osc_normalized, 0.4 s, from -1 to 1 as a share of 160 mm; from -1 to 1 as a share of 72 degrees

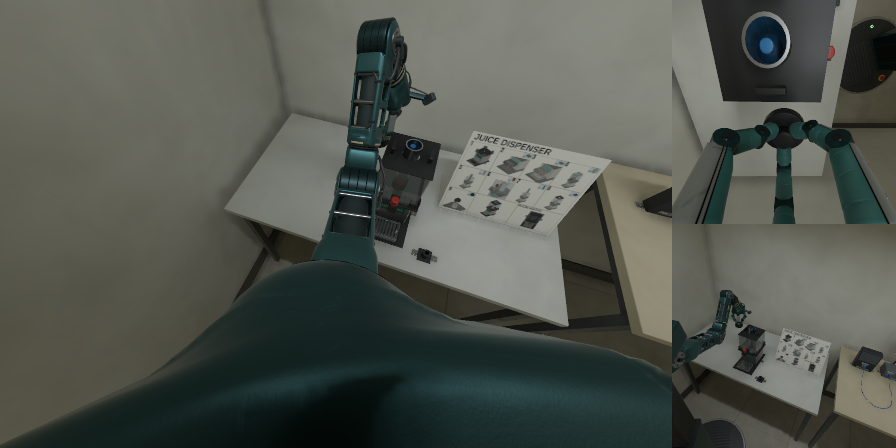R 596 -213 358, 1 2 -100, -52 85 1, 17, tips 0 -16 151, 14 8 151, -16 9 151. Base. Camera 94 -9 792, 47 -7 -88, -15 -99 0

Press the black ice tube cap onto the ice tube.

[-0.141, -0.431, 0.166, -0.006, 0.003, -0.152, 0.73, 0.000, 0.000, 0.000, 0.000, 0.000, 0.000, 0.000, 0.000, 0.000, 0.000, 0.000, 0.000]
